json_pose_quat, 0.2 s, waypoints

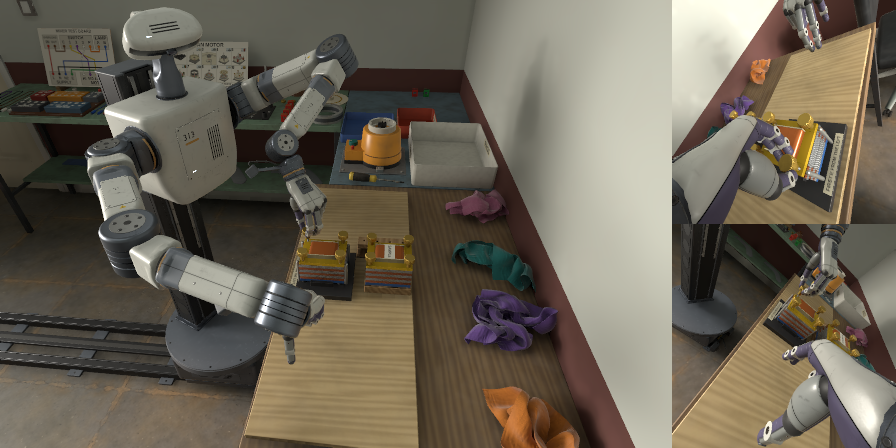R 628 -298 142, 0 1 -100, -41 91 1, 96, tips 15 -10 123, 24 103 125, 6 105 125, -10 40 66, -21 39 60. L 463 -13 143, 2 -1 -100, -94 35 -2, 18, tips 15 -31 124, 24 -64 125, 6 -64 125, -10 -43 56, -22 -42 51. Base. Camera 963 -698 807, -41 68 -61, 86 50 -2
{"right": {"position": [0.628, -0.298, 0.142], "rotation": [0.000, -0.208, 0.978, 0.003], "gripper": 0.096, "thumb": [0.015, -0.010, 0.123], "index": [0.024, 0.103, 0.125], "middle": [0.006, 0.105, 0.125], "ring": [-0.010, 0.040, 0.066], "little": [-0.021, 0.039, 0.060]}, "left": {"position": [0.463, -0.013, 0.143], "rotation": [0.007, -0.570, 0.822, -0.010], "gripper": 0.018, "thumb": [0.015, -0.031, 0.124], "index": [0.024, -0.064, 0.125], "middle": [0.006, -0.064, 0.125], "ring": [-0.010, -0.043, 0.056], "little": [-0.022, -0.042, 0.051]}, "base": [0.000, 0.000, 0.000]}

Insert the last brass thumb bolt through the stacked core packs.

{"right": {"position": [0.627, -0.298, 0.142], "index": [0.024, 0.104, 0.125], "middle": [0.006, 0.104, 0.125]}, "left": {"position": [0.462, -0.013, 0.137], "gripper": 0.003, "thumb": [0.016, -0.050, 0.118], "index": [0.023, -0.056, 0.123], "middle": [0.006, -0.055, 0.122], "little": [-0.021, -0.041, 0.052]}, "base": [0.000, 0.000, 0.001]}
